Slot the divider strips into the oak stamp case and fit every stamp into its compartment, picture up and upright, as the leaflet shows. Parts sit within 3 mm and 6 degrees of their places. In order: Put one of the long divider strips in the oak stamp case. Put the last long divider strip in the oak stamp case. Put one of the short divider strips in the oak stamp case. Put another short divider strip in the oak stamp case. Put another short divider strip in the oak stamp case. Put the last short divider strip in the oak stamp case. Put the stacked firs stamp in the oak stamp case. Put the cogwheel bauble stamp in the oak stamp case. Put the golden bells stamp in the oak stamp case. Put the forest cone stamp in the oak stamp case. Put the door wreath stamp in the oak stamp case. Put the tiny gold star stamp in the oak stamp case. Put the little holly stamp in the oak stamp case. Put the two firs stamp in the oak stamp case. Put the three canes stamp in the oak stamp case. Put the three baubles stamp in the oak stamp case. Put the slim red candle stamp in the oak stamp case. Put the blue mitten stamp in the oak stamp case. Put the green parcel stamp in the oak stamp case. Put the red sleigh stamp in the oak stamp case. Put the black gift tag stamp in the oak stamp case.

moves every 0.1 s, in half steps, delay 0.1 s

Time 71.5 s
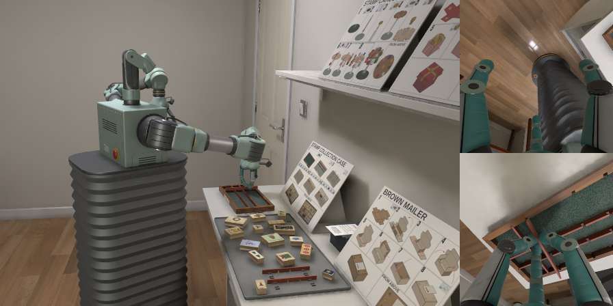C514 R531654712500600500430500428002t500494647i510507647m493504646e528591641 L421593750500600499600500492142t500582647i571459647m429459647e360557776

R500504500493490498500
R500504500493492498500
R499502498497494499500
hold
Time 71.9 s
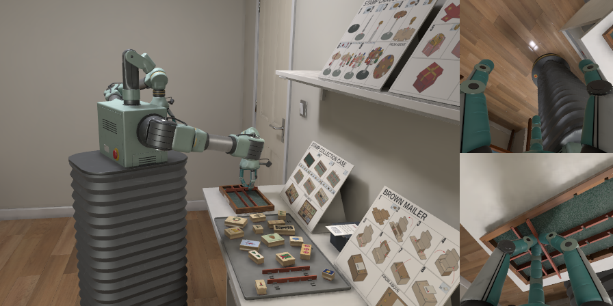C514 R531655712501600497434498425002t500494647i510507647m493504646e527591643 L421593750500600499600500492142t500582647i571459647m429459647e360557776

hold
hold
R499498498
hold
hold
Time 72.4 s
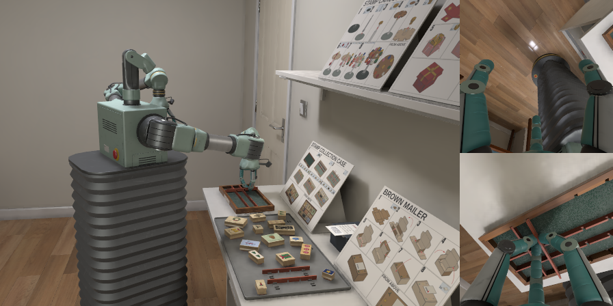C514 R531655712501600497435498424002t500494647i510507647m493504646e527591644 L421592750500600499600500492142t500582647i571459647m429459647e360557776

hold
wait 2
R497498499498500501500
hold
R497500499
